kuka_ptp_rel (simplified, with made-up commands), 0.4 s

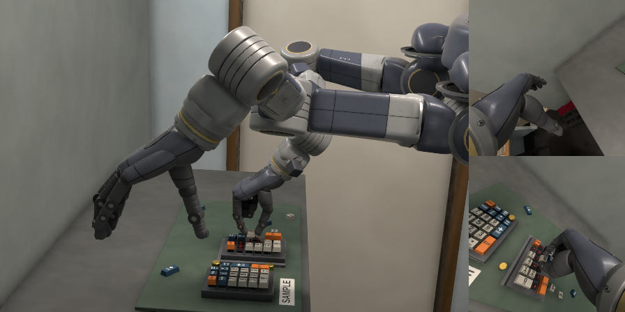R joints 19 90 -111 109 44 -76 103, 445 -26 67, 0 -1 -100, 100 1 0, 5, tips 16 32 124, 16 59 126, 7 44 72, -10 41 64, -21 40 57. L joints 5 96 70 75 -53 -101 -70, 523 482 288, 0 0 -100, -100 0 0, 96, tips 15 12 123, 21 -106 124, 4 -106 125, -13 -107 122, -28 -104 102. Torso joints 586. Base. Camera 344 1189 607, 11 -95 -30, -99 -12 2

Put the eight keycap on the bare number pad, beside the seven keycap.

R: PTP_REL {A1 -0.70, A2 -0.48, A3 0.22, A4 -0.71, A5 -0.21, A6 0.33, A7 -0.43}
R: GRIP(2.5)
L: PTP_REL {A1 0.04, A2 0.03, A3 0.00, A4 -0.05, A5 -0.01, A6 0.00, A7 0.02}
